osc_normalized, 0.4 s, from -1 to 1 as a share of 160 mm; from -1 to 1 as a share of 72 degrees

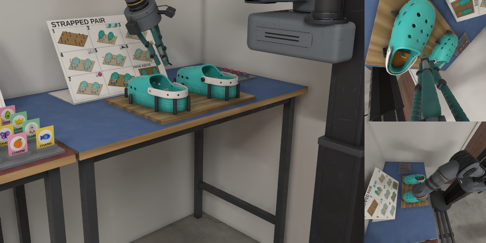R 563 93 157, 5 -47 -88, 96 -21 17, 19. Base. Camera -588 1031 449, 71 -63 -32, -66 -75 0

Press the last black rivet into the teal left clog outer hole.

[-0.171, 0.608, -0.133, -0.278, 0.134, 0.258, 0.85, 0.000, 0.000, 0.000]
